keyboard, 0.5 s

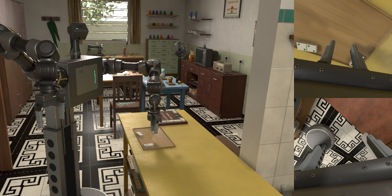R -388 390 997, 0 100 0, -41 0 -91, 110. L 59 661 1543, 0 100 0, 45 0 -89, 38. Base. Camera 734, 0 28 96, 100 -2 0

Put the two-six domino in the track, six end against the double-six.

L> a32 f20 s83 e12
